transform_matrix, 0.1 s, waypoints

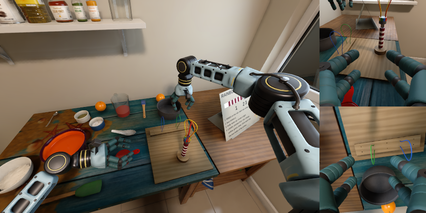R 593 -242 977, -2 0 -100, 13 99 0, 53, tips 19 -35 131, 19 35 131, -19 35 131, -19 -35 131. L 416 48 937, 15 -96 -26, -99 -15 0, 40, tips 18 28 131, 19 -28 131, -19 -28 131, -19 28 131. Base. Camera 137 -19 1389, 74 -17 -65, -22 -97 0
right matrix: -0.991 0.134 -0.016 0.593 0.134 0.991 0.003 -0.242 0.016 0.001 -1.000 0.977; gripper: 0.053; thumb: 0.019 -0.035 0.131; index: 0.019 0.035 0.131; middle: -0.019 0.035 0.131; ring: -0.019 -0.035 0.131
left matrix: 0.039 -0.988 0.147 0.416 -0.254 -0.152 -0.955 0.048 0.966 0.000 -0.257 0.937; gripper: 0.040; thumb: 0.018 0.028 0.131; index: 0.019 -0.028 0.131; middle: -0.019 -0.028 0.131; ring: -0.019 0.028 0.131
base: 0.000 0.000 0.000

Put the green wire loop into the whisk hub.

right matrix: -1.000 0.003 0.002 0.603 0.003 1.000 -0.002 -0.245 -0.002 -0.002 -1.000 0.918; gripper: 0.054
left matrix: 0.038 -0.988 0.148 0.415 -0.250 -0.153 -0.956 0.048 0.967 0.000 -0.253 0.937; thumb: 0.018 0.028 0.130; index: 0.019 -0.029 0.130
base: 0.000 0.000 0.001
